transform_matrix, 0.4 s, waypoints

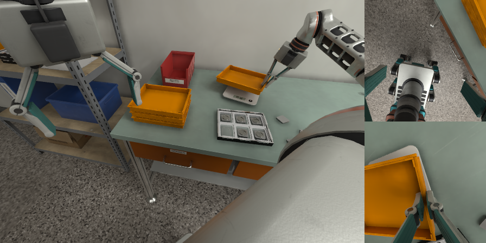R 476 -745 86, 26 11 -96, -89 -35 -28, 7. L 418 -27 267, 0 0 -100, 0 -100 0, 144. Camera 148 -45 464, 60 -39 -70, -54 -84 0
right matrix: 0.367 -0.893 0.258 0.476 -0.930 -0.352 0.106 -0.745 -0.004 -0.279 -0.960 0.086; gripper: 0.007
left matrix: 1.000 0.003 -0.001 0.418 0.003 -1.000 -0.002 -0.027 -0.001 0.002 -1.000 0.267; gripper: 0.144

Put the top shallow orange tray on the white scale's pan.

right matrix: 0.365 -0.893 0.262 0.469 -0.931 -0.351 0.098 -0.774 0.005 -0.280 -0.960 0.050; gripper: 0.000
